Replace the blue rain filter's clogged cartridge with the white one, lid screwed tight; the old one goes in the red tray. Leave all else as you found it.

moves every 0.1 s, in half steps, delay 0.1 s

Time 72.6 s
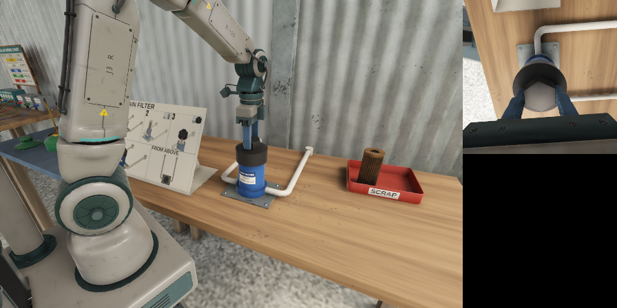C527 R518574408500600500563500578049e464471352

R501502498502616501500
R501502498502618501500
R501502498501618503500
R501502498501618503500
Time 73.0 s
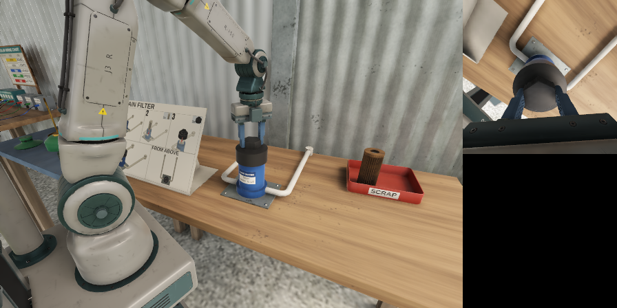C527 R518574408500600500600500507049e463471354

R501502498501616503500
R501502498501616503500
R501504498501616503500
R501504498503618504500
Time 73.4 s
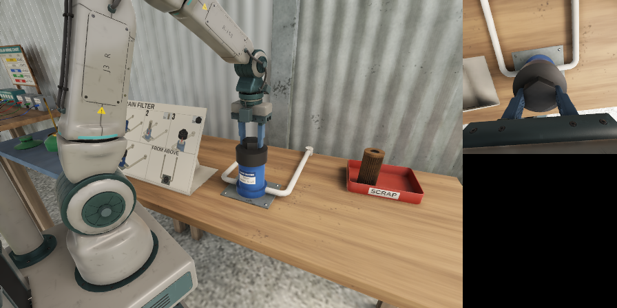C527 R518574408501600499573499432049e461471355

R501504498503618504500
R501504498503618504500
R501504498503618504500
R501504498503616504500
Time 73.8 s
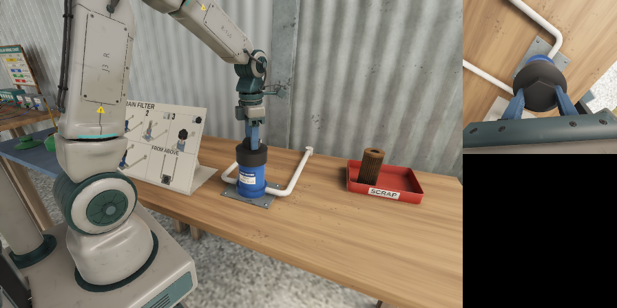C527 R518574408501600499499499400049e460471357

R501504498504616502500
R501504498502618501500
R501504498502618501500
R500504500502616501500
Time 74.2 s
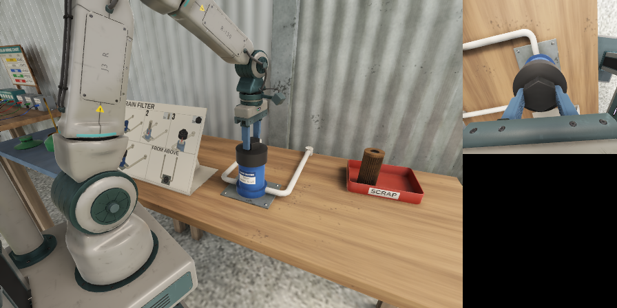C527 R518574408500600499426500432049e459472358

R500506500502616501500
R500506500502618501500
R500506500501616503500
R500506500501604503500
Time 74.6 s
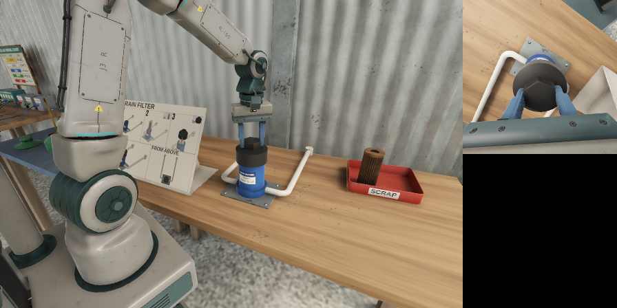C527 R518574407501600499400501508049e458472360

R500506500501590503500
R500506500501572503500
R500506500501558503500
R500506500501544503500
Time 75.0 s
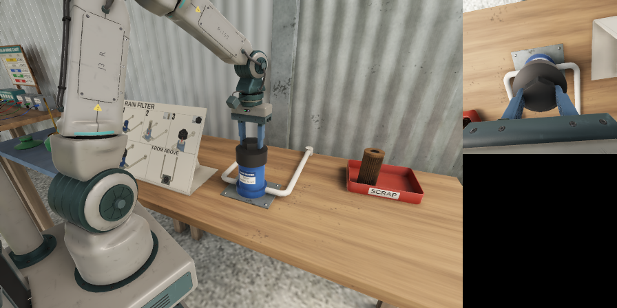C527 R518575407501600499421501561049e457472361

R500506500503532504500e492504514
R500506500501518503500
R502506501502512501500
hold
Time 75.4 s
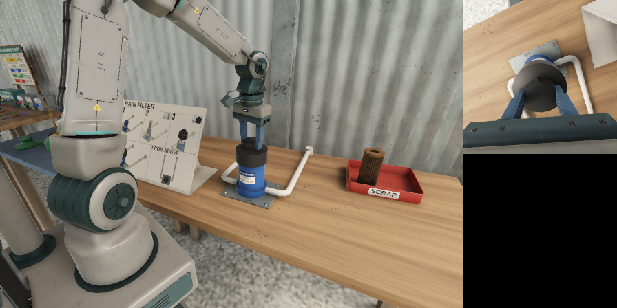C527 R518575407500600500431501572050e455472362

hold
R502500501500500500500
hold
hold
hold
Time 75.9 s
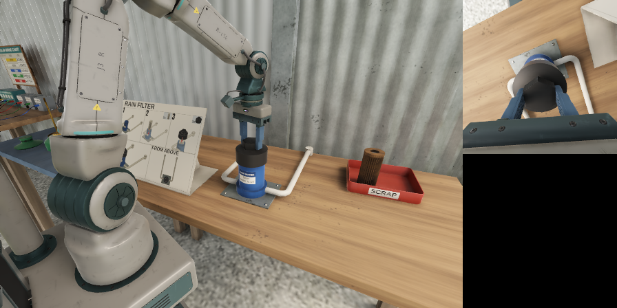C527 R518575407500600500431501572050e455472362

R500500500
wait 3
R500500500500500500536
R500502500500502500500
R502504501500508500500
R502504501502508501500
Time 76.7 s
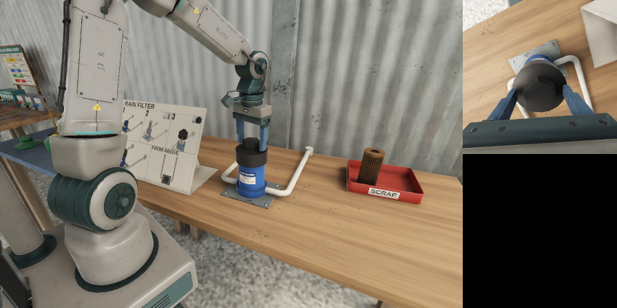C527 R518575407500600500431501573086e455472363

R500500500502504501504
R498488499
R498468499500500500507e486496492
R500446500504488493500e475488471
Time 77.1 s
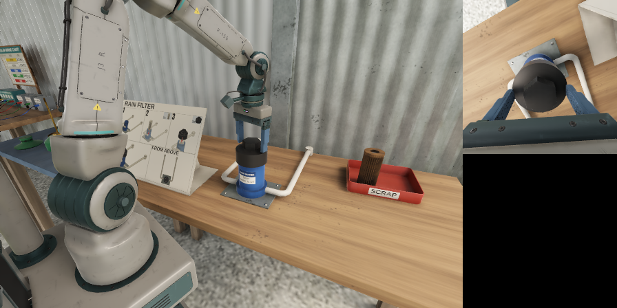C527 R518574408500600500434500575097e454472362

R497432496511468483507
R491426488517452473500
R480426478518442467505
R472436476516446466500
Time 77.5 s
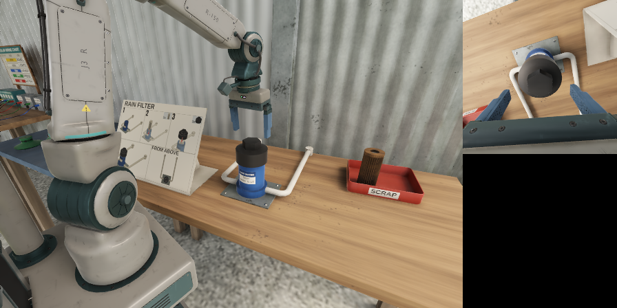C527 R517560406512599510418504557109e447467343

R471452473513454468500
R477468479509466475500
R484478484504476484500
R490486493502486492500
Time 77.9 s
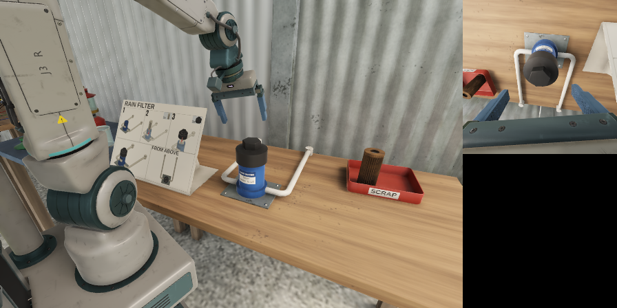C527 R511551402526593524407518531109e442467323

hold
hold
hold
hold
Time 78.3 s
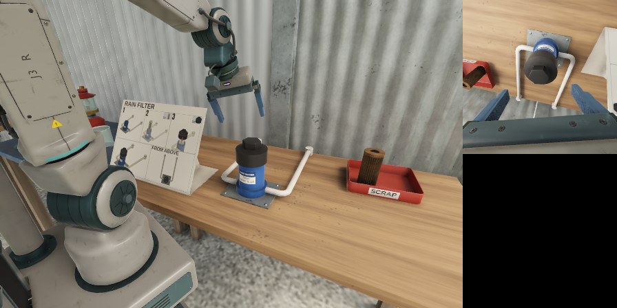C527 R511550401527593526406520527109e441468321

R501500498
hold
hold
hold
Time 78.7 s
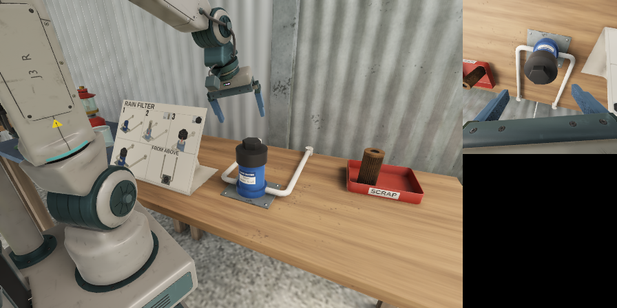C527 R511550401527593526406520527109e441468321

hold
hold
hold
hold
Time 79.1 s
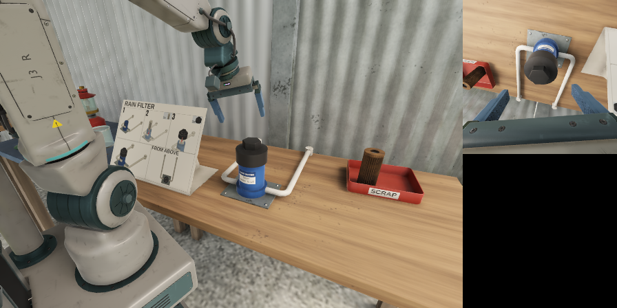C527 R511550401527593526406520527109e441468321

done
